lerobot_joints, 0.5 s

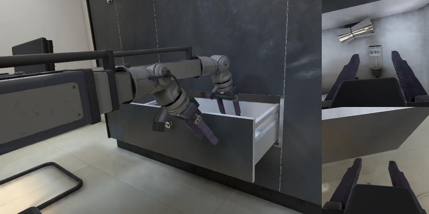R joints -4 27 27 -17 -56 26, 640 -190 111, 57 -21 -80, -30 -95 3, 48. L joints -19 233 234 -4 -71 13, 948 -121 76, 33 -4 -94, -11 -99 0, 57. Torso joints 147. Camera 131 -504 357, 70 67 -24, 67 -74 -9
{"right_j1.pos": -3.8, "right_j2.pos": 27.5, "right_j3.pos": 27.5, "right_j4.pos": -17.3, "right_j5.pos": -56.4, "right_j6.pos": 26.0, "right_grip.pos": 60, "left_j1.pos": -19.0, "left_j2.pos": 232.7, "left_j3.pos": 234.3, "left_j4.pos": -4.4, "left_j5.pos": -71.2, "left_j6.pos": 13.2, "left_grip.pos": 71, "t1.pos": 146.7}

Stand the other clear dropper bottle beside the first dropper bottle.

{"right_j1.pos": -4.0, "right_j2.pos": 26.0, "right_j3.pos": 26.0, "right_j4.pos": -17.9, "right_j5.pos": -55.7, "right_j6.pos": 26.5, "right_grip.pos": 60, "left_j1.pos": -19.1, "left_j2.pos": 231.2, "left_j3.pos": 232.7, "left_j4.pos": -4.6, "left_j5.pos": -70.4, "left_j6.pos": 13.3, "left_grip.pos": 71, "t1.pos": 129.9}
